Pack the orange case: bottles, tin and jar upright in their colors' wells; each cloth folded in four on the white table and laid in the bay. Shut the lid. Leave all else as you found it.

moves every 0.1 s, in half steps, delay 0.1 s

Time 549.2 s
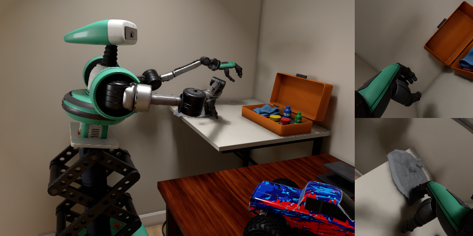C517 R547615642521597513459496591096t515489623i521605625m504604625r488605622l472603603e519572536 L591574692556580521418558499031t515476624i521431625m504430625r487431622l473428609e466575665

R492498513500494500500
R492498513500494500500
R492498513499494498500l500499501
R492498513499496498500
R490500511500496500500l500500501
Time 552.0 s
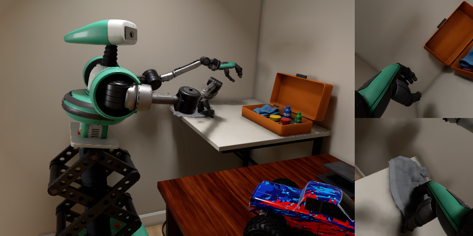C517 R540618652518597517444496583096t515489623i521603625m504604625r488605622l472602604e514574549 L591574692556580521418558499031t515476624i521431625m504430625r487431622l473428609e466575665

R500506500497500499500i501503499
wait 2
R500506500
Ri501500500
hold
Ri501499500
R498504501
R500498500
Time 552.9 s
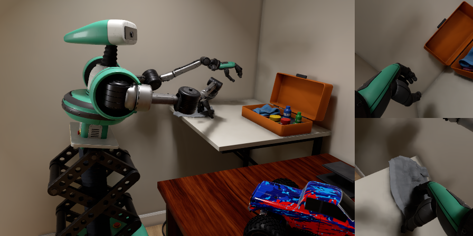C517 R540618652518597516445496583096t515489623i521605624m504604625r488605622l472602604e514574549 L590574692556580521418558499031t515476624i521431625m504430625r487431622l473428609e466575665

R500490500499500498500t501500500
R502482499
R500476500
R497474502i500503499
R493478512500498500500
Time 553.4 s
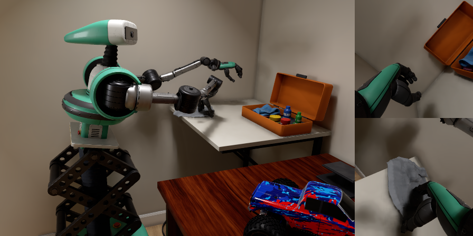C517 R540614652519597516445497583096t516489623i521601626m504604625r488605622l472602604e514572549 L591575692556580521418558499031t515476624i521431625m504430625r487431622l473428609e466575665

R488484525t499500500
R484496530e489484524
R483508528e490482521
R489516519e491490515
R494516509502500499500e496498505
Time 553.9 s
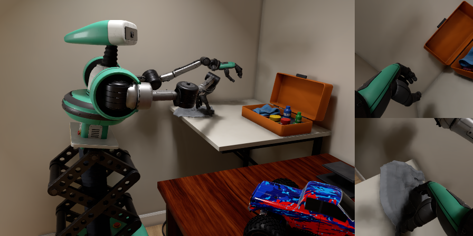C517 R536613658518597516444497583096t515489623i521601626m504604625r488605622l472602604e512568555 L591575693556580521418558499031t515476624i521431625m504430625r487431622l473428609e466575665

R498516501e501502497
R502512499
R502508499
hold
hold
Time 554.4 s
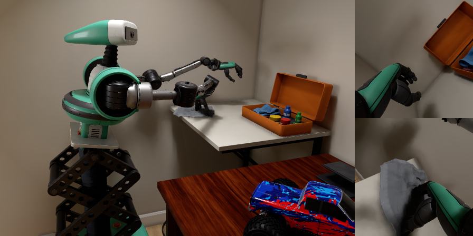C517 R536617659519597517444497583096t515489623i521601626m504604625r488605622l472602604e512569555 L591575692556580521418558499031t515476624i521431625m504430625r487431622l473428609e466575665

hold
R497500499
R500504500
R503508501
R501508502
R500508500
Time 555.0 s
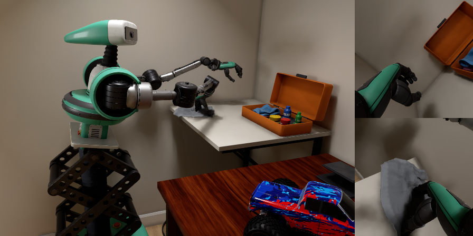C517 R536618659519597517444497583096t515489623i521601626m504604625r488605622l472602604e511569556 L591575693556580521418558499031t515476624i521431625m504430625r487431622l473428609e466575665

R500508500t500501500i500504499
hold
R501508502
Rt501502501i500502499
hold
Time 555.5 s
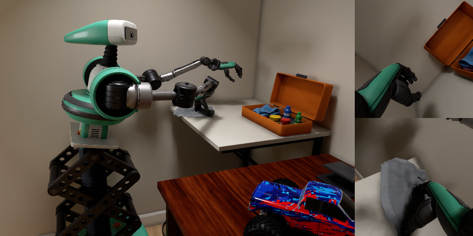C517 R536618659519597517444497583096t514488623i521605625m504604625r488605622l472602604e511570556 L591574692556580521418558499031t515476624i521431625m504430625r487431622l473428609e466575665

hold
R503506498500502500500
R506506494t501503501i501500500
R509508492500504500500t502503501i501499501
R511508488501506502500
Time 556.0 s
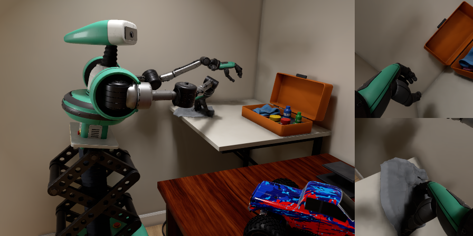C517 R536618659520597516445497583096t514490624i521606624m504604625r488605622l472602604e512570555 L590574693556580521418558499031t515476624i521431625m504430625r487431622l473428609e466575665

R513508484501510502500i500497501
R518508481501512502500
R519508478500514500500t503498499i500497501
R521508477500514500500t504498499
R520508475501514502500t504497499
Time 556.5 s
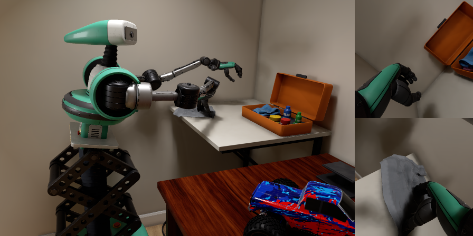C517 R539618655521597515452497588096t514493624i521605624m504604625r488605622l472602604e514569550 L590574693556580521418558499031t515476624i521431625m504430625r487431622l473428609e466575665

R520506475501514502500t504497499i500496501
R520506475500514500500
R521508477500514500500t503498499i500496501
R521506477500514500500t502500500i500496501
R521506477498514501500t502502500i499495501
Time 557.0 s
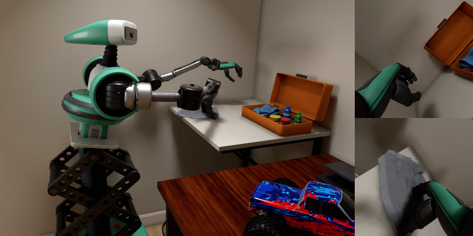C517 R544618649523597512465497593096t516490623i521604625m504604625r488605622l472602604e518569542 L590574692556580521418558499031t515476624i521431625m504430625r487431622l473428609e466575665

R519508478498514501500t502504501i499494501
R520508475500514500500i500494501
R518508476500514500500t501502500i500494501
R520508475500514500500t501500500i500494502
R520508475500514500500t501500500i500494502
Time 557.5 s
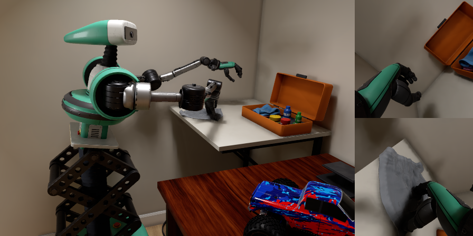C517 R549618644524597509477497597091t516495623i521598626m504604625r488605622l472602604e519568537 L590574692556580521418558499031t515476624i521431625m504430625r487431622l473428609e466575665

R520508475500514500500t501499500i500494502
R519508478500514500500i500494501
R516508480498512501500
R513506484498508501500
R510508489t500499500
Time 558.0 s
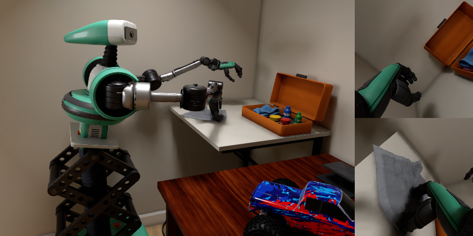C517 R553618639524597506488496599090t516495623i520595627m504604625r488605622l472602604e521567532 L590574692556580521418558499031t515476624i521431625m504430625r487431622l473428609e466575665

R506508494500502500500
Ri501498500
R502508496
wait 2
Ri500497501
Ri500496501
hold
Ri500497501
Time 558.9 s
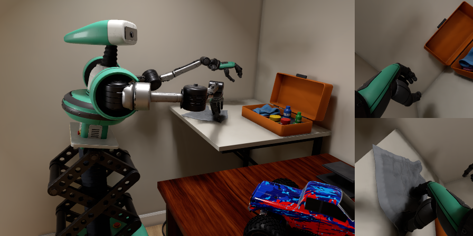C517 R554618638524597507489496599090t516494623i521594627m504604625r488605622l472602604e521567532 L590574692556580521418558499031t515476624i521431625m504430625r487431622l473428609e466575665

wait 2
Ri500498500
Ri500499500
Ri501500500
hold
Rt500500499i501501500
hold
Ri500501499
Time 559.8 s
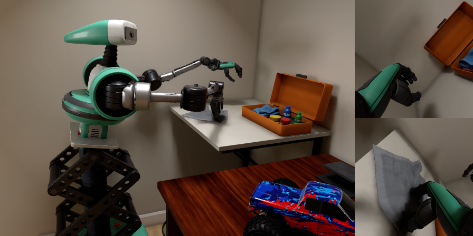C517 R554618638524597507489496599090t516494623i521595627m504604625r488605622l472602604e521567531 L590574692556580521418558499031t515476624i521431625m504430625r487431622l473428609e466575665

Ri500501499
Ri500502499
Rt501500501i500501500
Ri500499501
hold
hold
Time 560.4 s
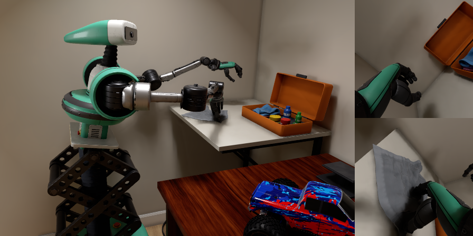C517 R554618638524597507489496599091t516494623i521596627m504604625r488605622l472602604e521567532 L590574692556580521418558499031t515476624i521431625m504430625r487431622l473428609e466575665

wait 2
Ri500501500
R501508497498502501500t501500500
R502508496i501502499
R505508492497504499500t502499500i501502499
R506508487497508499500t502499500i501502499
